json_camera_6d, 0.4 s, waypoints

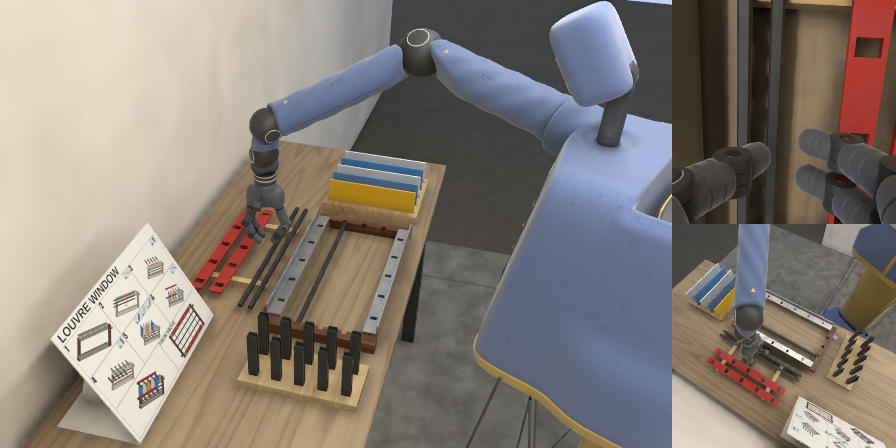R -194 33 1987, -3 83 55, -96 -17 21, 19, tips 0 -22 177, 15 20 178, -15 20 178. Base. Camera 1213, 3 -83 -55
{"arm": {"position": [-0.194, 0.033, 1.987], "rotation": [-0.270, 0.527, -0.806, -0.963, -0.170, 0.211], "gripper": 0.019, "thumb": [0.000, -0.022, 0.177], "index": [0.015, 0.020, 0.178], "middle": [-0.015, 0.020, 0.178]}, "base": [0.000, 0.000, 0.000]}

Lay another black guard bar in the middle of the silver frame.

{"arm": {"position": [-0.196, 0.072, 2.013], "rotation": [-0.270, 0.529, -0.804, -0.963, -0.174, 0.208], "gripper": 0.019, "thumb": [0.000, -0.022, 0.177], "index": [0.015, 0.019, 0.178], "middle": [-0.015, 0.019, 0.178]}, "base": [0.000, 0.000, 0.000]}
